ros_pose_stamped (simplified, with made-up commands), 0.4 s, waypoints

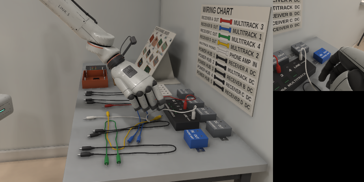R 719 229 64, 29 31 -90, 73 -69 0, 19, tips 24 38 155, 24 96 157, 9 62 106, -14 57 94, -30 55 85. Base. Camera 839 -590 422, -20 92 -34, 98 21 0
pose: {position: {x: 0.7193, y: 0.2287, z: 0.0637}, orientation: {x: -0.896, y: -0.386, z: -0.201, w: 0.086}}
gripper: {position: 0.0193}
thumb: {thumb_x: 0.0241, thumb_y: 0.0380, thumb_z: 0.1555}
index: {index_x: 0.0239, index_y: 0.0955, index_z: 0.1572}
middle: {middle_x: 0.0091, middle_y: 0.0615, middle_z: 0.1057}
ring: {ring_x: -0.0139, ring_y: 0.0570, ring_z: 0.0939}
little: {little_x: -0.0303, little_y: 0.0554, little_z: 0.0846}
base: {forward: 0.0000, left: 0.0000, turn_left: 0.000}

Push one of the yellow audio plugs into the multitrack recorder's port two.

pose: {position: {x: 0.7181, y: 0.2566, z: 0.0520}, orientation: {x: -0.864, y: -0.452, z: -0.212, w: 0.057}}
gripper: {position: 0.0089}
thumb: {thumb_x: 0.0244, thumb_y: 0.0459, thumb_z: 0.1550}
index: {index_x: 0.0252, index_y: 0.0859, index_z: 0.1567}
middle: {middle_x: 0.0090, middle_y: 0.0616, middle_z: 0.1054}
ring: {ring_x: -0.0140, ring_y: 0.0572, ring_z: 0.0947}
little: {little_x: -0.0302, little_y: 0.0556, little_z: 0.0847}
